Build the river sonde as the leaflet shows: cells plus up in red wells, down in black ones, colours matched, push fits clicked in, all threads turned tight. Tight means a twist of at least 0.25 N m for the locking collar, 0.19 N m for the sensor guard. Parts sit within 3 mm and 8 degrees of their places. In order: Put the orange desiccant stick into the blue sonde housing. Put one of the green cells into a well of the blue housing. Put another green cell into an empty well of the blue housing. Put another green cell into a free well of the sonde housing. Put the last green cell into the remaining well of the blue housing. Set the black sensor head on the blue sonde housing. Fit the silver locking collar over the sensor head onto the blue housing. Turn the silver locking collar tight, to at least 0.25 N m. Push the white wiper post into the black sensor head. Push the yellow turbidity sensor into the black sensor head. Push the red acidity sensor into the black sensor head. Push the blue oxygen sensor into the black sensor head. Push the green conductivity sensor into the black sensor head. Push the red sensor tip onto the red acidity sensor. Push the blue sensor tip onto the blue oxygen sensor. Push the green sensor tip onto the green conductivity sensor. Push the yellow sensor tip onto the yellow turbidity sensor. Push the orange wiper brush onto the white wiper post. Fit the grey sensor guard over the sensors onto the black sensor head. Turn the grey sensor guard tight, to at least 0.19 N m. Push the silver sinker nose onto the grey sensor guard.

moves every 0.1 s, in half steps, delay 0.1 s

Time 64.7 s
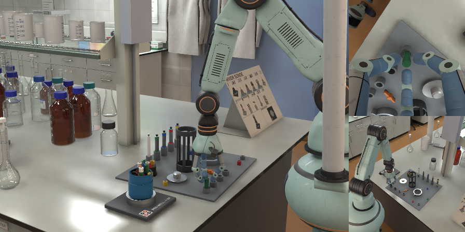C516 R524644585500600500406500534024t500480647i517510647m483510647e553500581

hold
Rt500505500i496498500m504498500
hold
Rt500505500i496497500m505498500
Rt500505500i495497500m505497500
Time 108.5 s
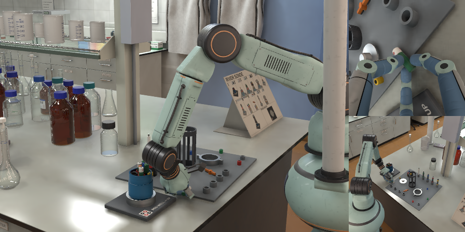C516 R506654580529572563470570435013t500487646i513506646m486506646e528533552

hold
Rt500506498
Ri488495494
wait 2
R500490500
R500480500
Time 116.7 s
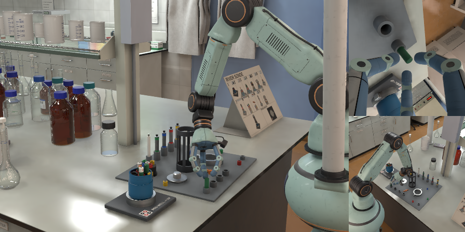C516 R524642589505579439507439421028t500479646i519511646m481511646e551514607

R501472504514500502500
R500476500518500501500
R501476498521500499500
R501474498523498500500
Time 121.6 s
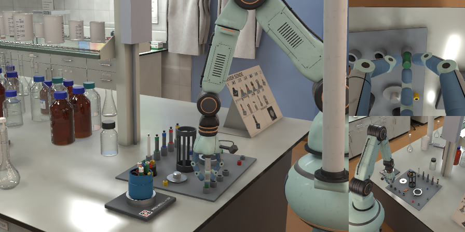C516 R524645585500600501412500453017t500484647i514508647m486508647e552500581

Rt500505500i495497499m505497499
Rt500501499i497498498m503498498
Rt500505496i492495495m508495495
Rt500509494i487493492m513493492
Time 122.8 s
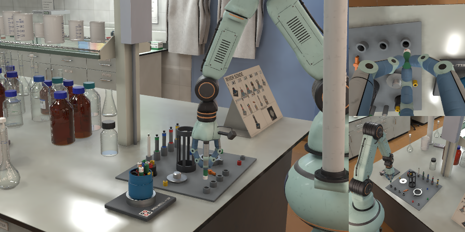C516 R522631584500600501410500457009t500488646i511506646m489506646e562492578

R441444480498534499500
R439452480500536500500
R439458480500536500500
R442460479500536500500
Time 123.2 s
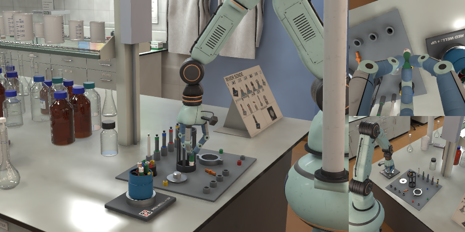C516 R510618579500600500402500481009t500488646i511506646m489506646e566489574

R440462478500536500500
R440464478500536500500
R439466480500536500500
R441470480500536500500
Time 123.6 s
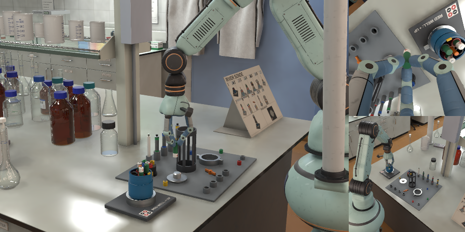C516 R497609574501600500400501509009t500488646i511506646m489506646e563491572

R440472478498536499500
R442478479498536499500
R443482481500534500500
R443486481502534501500
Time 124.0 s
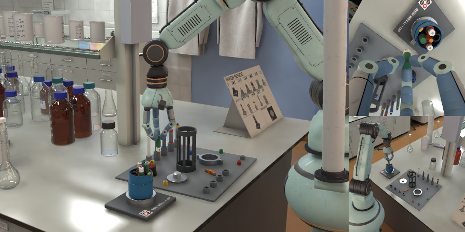C516 R485603570502600499406502535009t500488646i511506646m489506646e557495570

R443494481500534500500
R447512482500532500500
R455530484500528500500
R470552488499518502500
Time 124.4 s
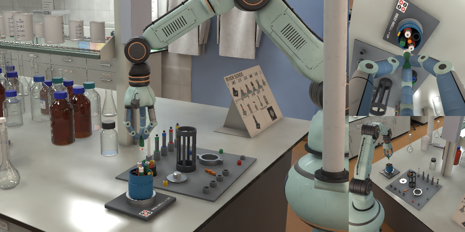C516 R472603565502600499418502558009t500488646i511506646m489506646e549502568

R485568494499510502500
R494560498
R498540501
R500518500
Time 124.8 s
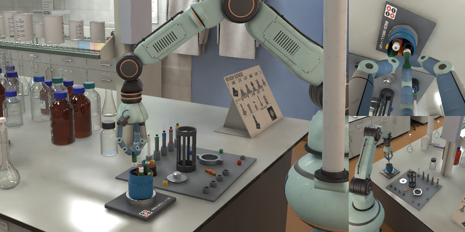C516 R468615564502600499424502565009t500488646i511506646m489506646e542509567

R502506501
hold
hold
R498502499t500510495i488492493
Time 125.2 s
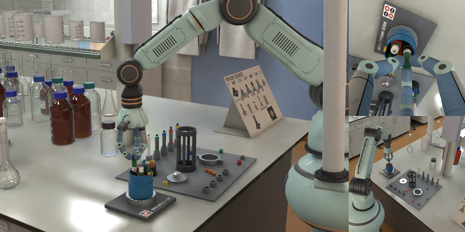C516 R468617564501600499424502565009t500488646i511506646m489506646e541510567

R498508499501500498500
R500514500
R500518500
R499518502
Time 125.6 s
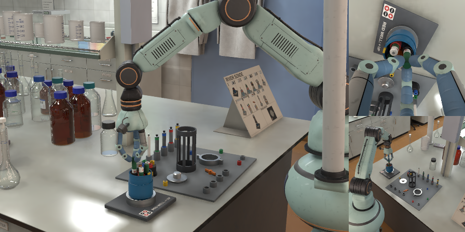C516 R468619564502600499424502565009t500488646i511506646m489506646e540511567

R499520502
R500520500
R500518500
R500510500
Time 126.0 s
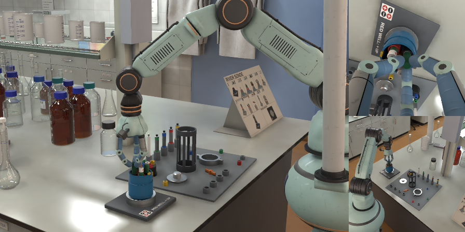C516 R468624564502600499424502565009t500488646i511506646m489506646e538513567

hold
hold
Rt500508496i491494495m510495494
Rt500503499i497498499m504498499
R498500499t500499500i501500500m499500500
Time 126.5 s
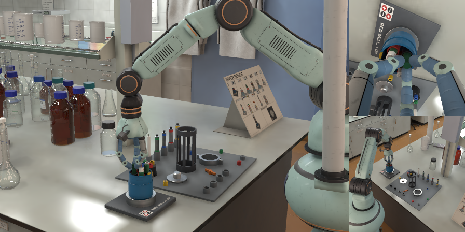C516 R468624564502600499424502565009t500487646i511506646m489506646e538514567

Rt500497500i503501500m497501500
Rt500495499i504502499m496502499
Rt500493500i506504500m494504500
Ri505503500m495503500
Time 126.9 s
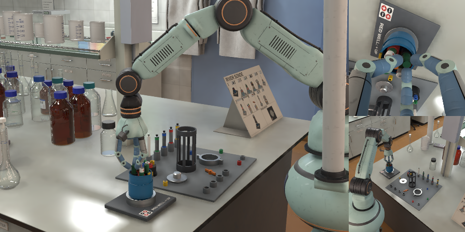C516 R467624564502600499424502565016t500484646i514508646m486508646e538514567

Rt500494501
Rt500494502m499501500
R499500496t500494502
R495500495t500493502
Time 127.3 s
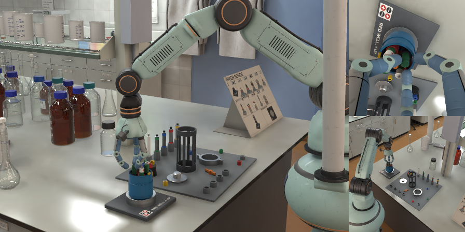C516 R467624564502600499424502565024t500482645i518510646m482510646e538514567

R493500494
R493496494t500493502
R495484497t500498501
R498474499t500502500
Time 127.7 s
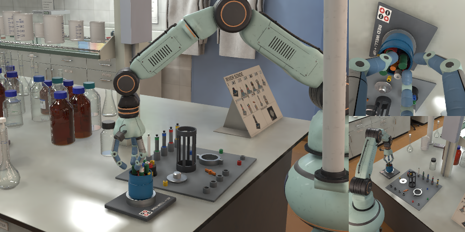C516 R466624563502600499424502565028t500475647i518510646m482510646e537515567

R500480500t500504499
hold
hold
Rt500501500
R499498502
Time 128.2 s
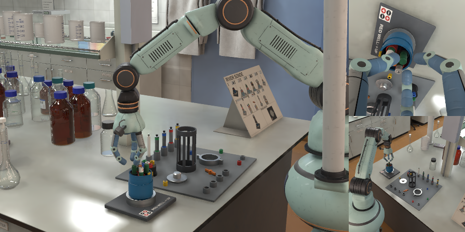C516 R466620563502600499424502565026t500479646i518510646m482510646e538513567

R500486506
R502472515
R506472541
R511480567t500494500i505503500m494503500
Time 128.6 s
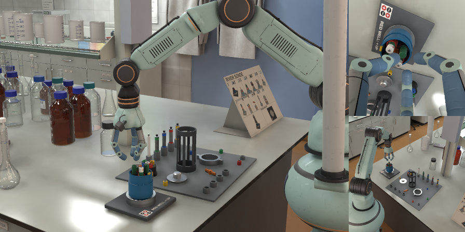C516 R466617565502600499424502565026t500479646i518510646m482510646e539512567

R513494586t500482500i516509500m484509500
R514512597501502502500t500476500i520512500m479512500
R515524601t500482500
R515528601
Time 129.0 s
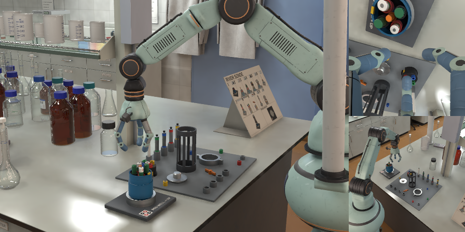C516 R469617585501600499425501566063t500459647i534519647m466519647e542510576

R515534599
R514538597
R514542590i501500500
R515550587
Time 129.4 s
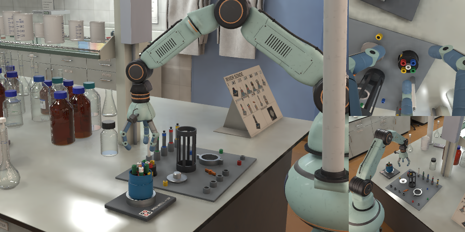C516 R471624606501600499425501566075t500455647i539523646m461523646e541514586

R512556573501502502500
R508558556
R505548535
R502536515
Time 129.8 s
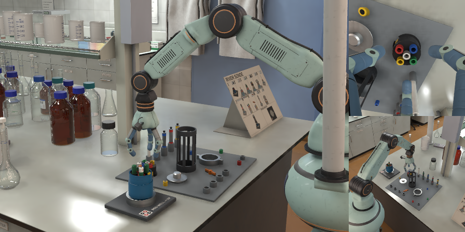C516 R474636621500600499425501566075t500455647i539522646m461523646e539521595

R501518502
R500506500
hold
hold
R502512499
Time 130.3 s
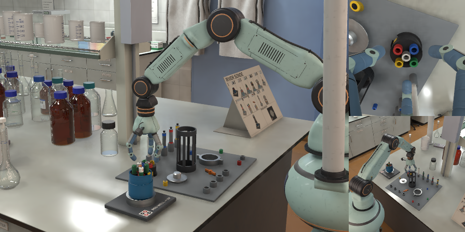C516 R474640622500600500425500566075t500455647i539522646m461523646e537524597

R502526499
R502538499
R500542500
R500534500
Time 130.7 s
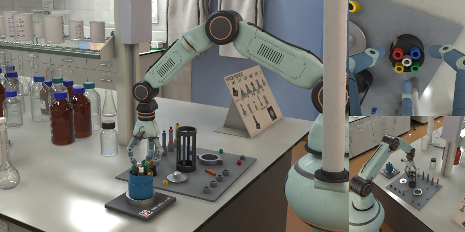C516 R474644621500600500425500566075t500455647i539522646m461523646e536527597

R500522500
R500510500
hold
hold
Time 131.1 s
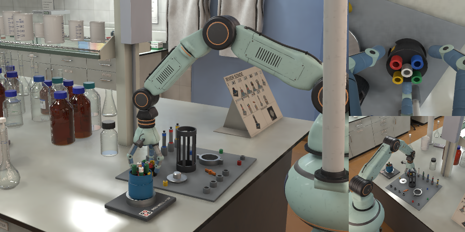C516 R474650621500600500425500566075t500455647i539522646m461523646e535530598

Rt500505500i496498500m504498500
hold
Rt500505500i496498500m504497500
Rt500505500i496498500m504497500
Rt500505500i496498500m504497500
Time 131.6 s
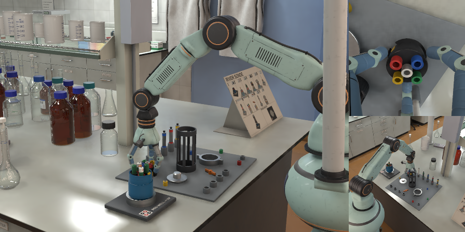C516 R474650621500600500425500566067t500459647i536521647m464521647e535530598

Rt500505500i496498500m504498500
Rt500502500i496497500m504498500
Ri499500500m501500500
Rt500507498i492495498m508495498
Rt500514496i484491495m516491495
Rt500518494i478487492m522487492
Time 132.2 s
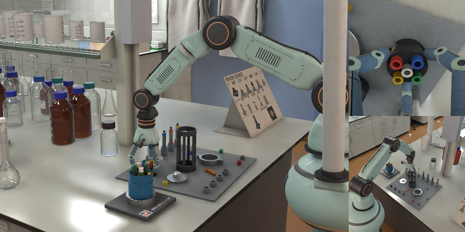C516 R474650621500600500425500566058t500464647i532519647m468518647e535530598

Rm521488492
R500492500
R500476500
R499454498500498500500
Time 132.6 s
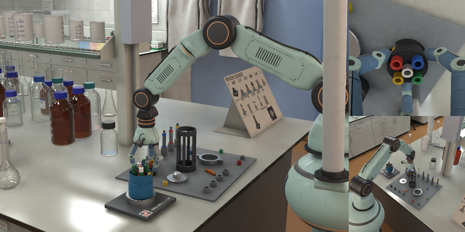C516 R474649621500600500425500566056t500465646i531518646m469518646e535530598

R498432491
R500422477500496500500
R499418458501492498500
R497424441501488498500i481485492m518490493
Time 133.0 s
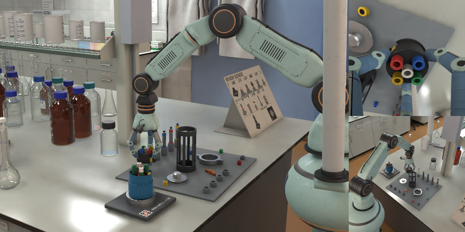C516 R474634618500600500423500564055t500465646i531520646m470517646e539521595

R496432427500484500500
R497442418500482500500
R497450410500482500500
R496456406498480499500i481484492
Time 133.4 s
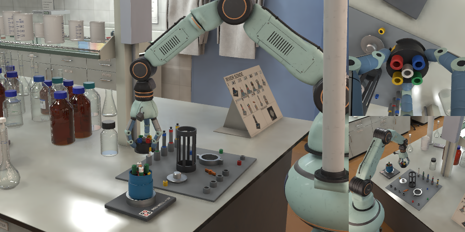C516 R473620602500600501416499555055t500465646i531520646m470517646e543511586

R496460404498480499500
R496468404501480498500
R497474402501480498500i481483492
R497488410498482499500
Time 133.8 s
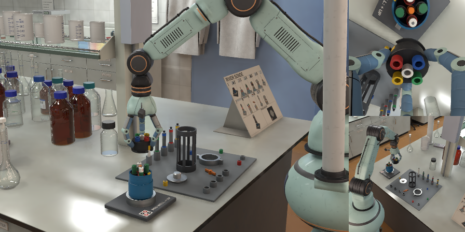C516 R473612581500600501409500541055t500464646i531519647m470517646e546505575

R496506420498484499500
R497522441498488499500
R497528470
R501522490500498500500
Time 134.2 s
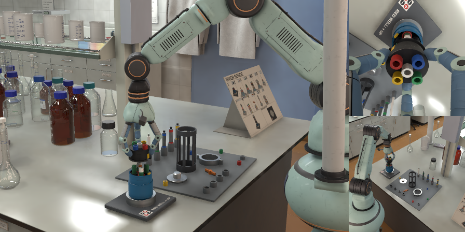C516 R472614565500600501405500532055t500464646i532519647m471517645e545505568

R501510498
Ri481483491m516491494
hold
hold
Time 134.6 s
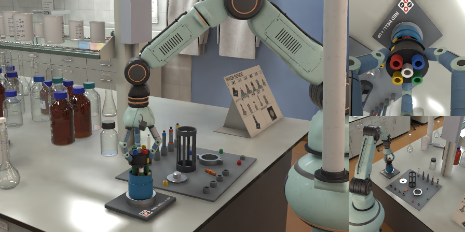C516 R472617565500600501405500531055t500464646i532519647m471517645e544506567

R501502502496498501500
R501506504
R501506504496496499500
R499506504496496499500
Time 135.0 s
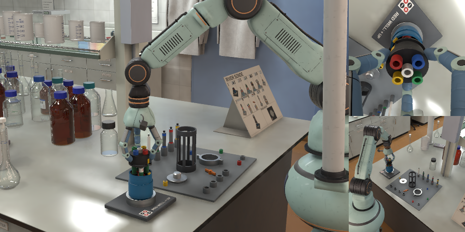C516 R472617565500600499405500530055t500464646i532518647m471517645e544506568

R499512502i481482491m515490495
R500518500
R500520500
R500522500
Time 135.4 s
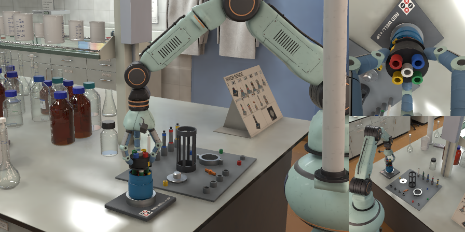C516 R472620566501600497404501529055t500464646i533518647m472517646e543508569

R500520500
R500516500
R500510500
hold
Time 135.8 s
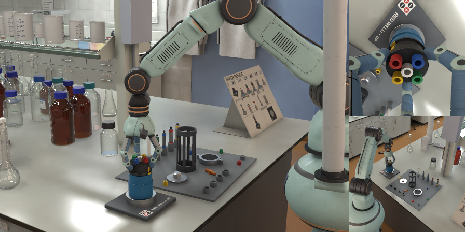C516 R472624566501600497404501529055t500464646i533518647m472517646e541510569

Rm513490495
hold
Rt500514497i485488494m510492497
Rt500505499i495495499m504498499
Rt500499500i501500500m499501500
Rt500497500i503501500m498502500
Rt500496500i504502500m496503500
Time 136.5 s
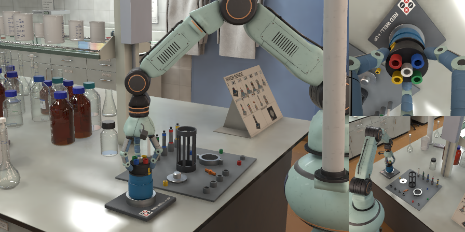C516 R472625566500600497404501529057t500462647i534518647m471517646e541510569

Rt500494500i504503500m492504501
Rt500496500m494503501
Rt500499500i501502500
R500498500
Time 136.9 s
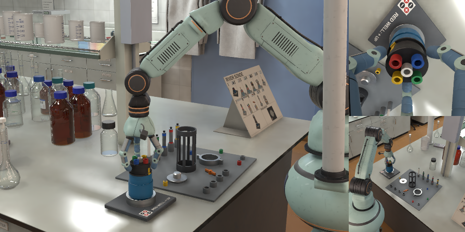C516 R472625566500600497404501529069t500456647i538521647m464521647e541510569

R500484500
R500466500
R500450500
R505442505
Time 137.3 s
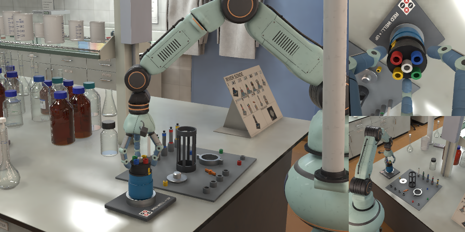C516 R472621566500600497404501529070t500457647i538522647m463521647e542508569

R518440525500498500500
R533444548501496498500t500494500i505503500m494503500
R548454570501494498500t500488500i510506500m489506500
R557468581500492500500
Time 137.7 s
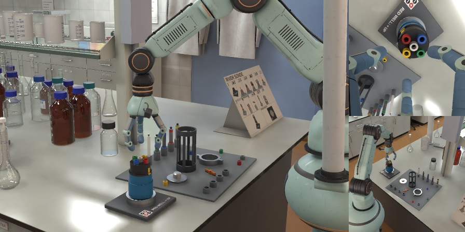C516 R476608571500600498404501527072t500456647i538522647m462522647e550501571

R562478588500492500500
R564486589502492499500
R563492591502492499500
R565494591502492501500
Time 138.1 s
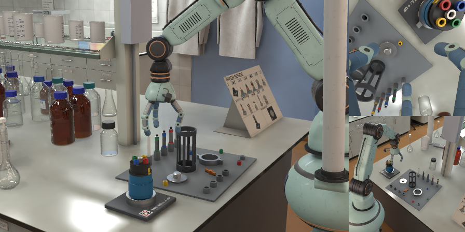C516 R489603590500600498402501522093t500445647i547527647m453527647e560493578

R566496594501492498500
R563496591501492498500
R562498588502492499500
R564500589502492501500
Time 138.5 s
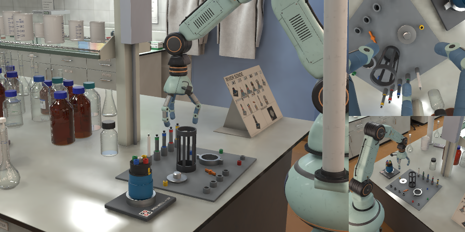C516 R503602610500600498401500515093t500445647i547527647m453527647e568490585

R565506589502492501500
R563512591502492499500
R560522586502492499500
R555530581502492499500
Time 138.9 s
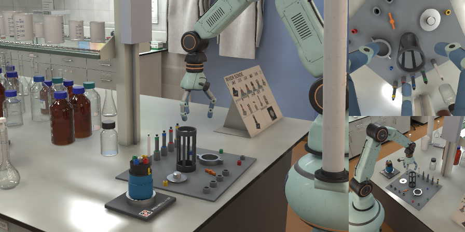C516 R517603630500600499400500509093t500445647i547527647m453527647e574489592

R551542573502492499500
R546556568502494501500
R536568551502496501500
R528580536
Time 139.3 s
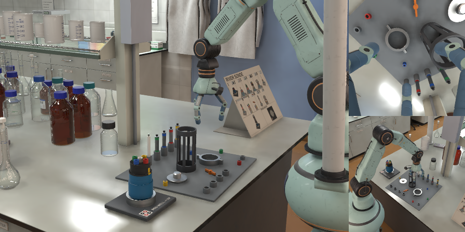C516 R528612646500600499400500503093t500445647i547527647m453527647e574493601

R513588520502498499500
R504590507
R502590501
R502584499
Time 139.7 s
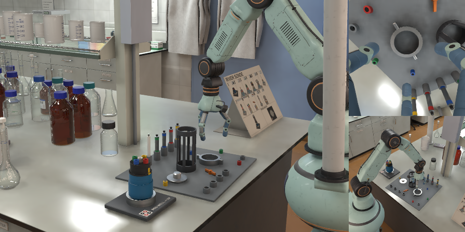C516 R532631652500600500400500502093t500445647i547527647m453527647e568501611

R500564500
R500544500
R500520500
R500506500
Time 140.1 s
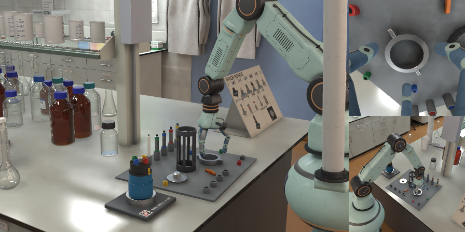C516 R532645652500600500400500502093t500445647i547527647m453527647e563510617

hold
hold
R500508500500498500500
R500518500
